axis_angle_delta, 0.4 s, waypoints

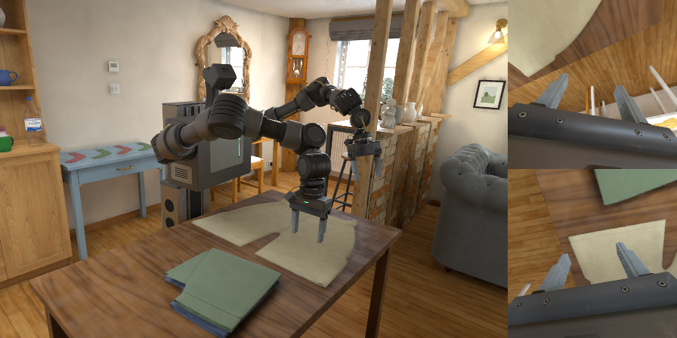R 620 -219 159, -1 0 -100, -100 6 1, 75. L 675 141 264, 29 -13 -95, 70 71 11, 76. Base. Camera 995 -1053 612, -55 79 -28, 82 57 3

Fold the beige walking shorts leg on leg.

right position: 1.9 0.8 -2.9; rotation: 0.05 0.58 -0.81 1.1; gripper: 6.7
left position: -2.2 3.6 -6.2; rotation: 0.25 0.25 -0.94 18.1; gripper: 6.7
base: 0.0 0.0 0.0
